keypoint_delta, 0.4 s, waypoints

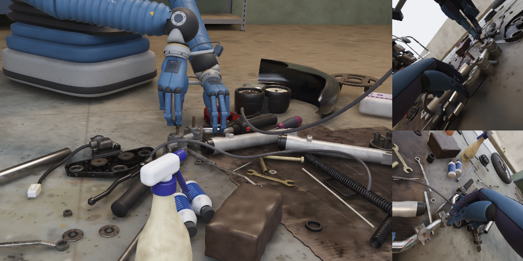R -38 344 950, 1 99 13, -22 13 -97, 7, tips 14 30 145, 24 53 141, 6 51 140, -9 36 57. L 67 408 1050, 11 90 -43, -23 44 87, 19, tips 14 -24 144, 23 -58 143, 5 -58 143, -9 -35 58. Camera 442, 1 37 93, 100 -3 0

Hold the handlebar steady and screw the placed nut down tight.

R492502509529502465504499502t504514499i498492497m500496498r500500500 L499500499503494488496507514t503477499i498512496m500512495r500499501
